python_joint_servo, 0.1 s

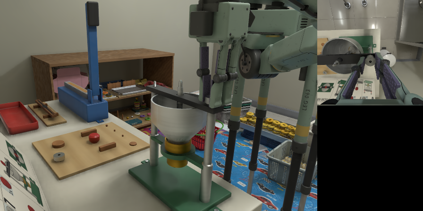R joints -61 108 70 81 75 112 161, 729 169 1037, -1 1 -100, 11 99 1, 25. Torso joints 604. Camera 1096 428 1158, -64 -70 -31, -74 67 1
arm.servo_j([-1.069, 1.877, 1.223, 1.418, 1.307, 1.959, 2.801])
arm.gripper.move(0.025)
torso.move(0.604)

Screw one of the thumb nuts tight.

arm.servo_j([-1.072, 1.879, 1.223, 1.422, 1.303, 1.957, 2.773])
arm.gripper.move(0.035)
